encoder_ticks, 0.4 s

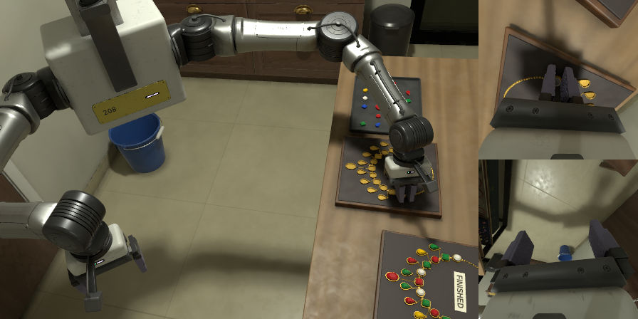R joints 96 28 -80 79 -87 103 -128, 603 -151 1054, 0 0 -100, 0 -100 0, 94. L joints 90 62 -108 69 102 -59 -19, 595 537 844, 24 -10 -97, -38 -92 0, 13. Torso joints 253. Camera 1068 -1 1742, -65 18 -74, 40 91 -13
3137,2363,1138,2947,1054,3224,593,94,3075,2759,815,2832,3205,1381,1831,13,253

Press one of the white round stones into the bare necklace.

3136,2363,1138,2948,1054,3223,593,94,3075,2760,814,2835,3202,1382,1839,29,253
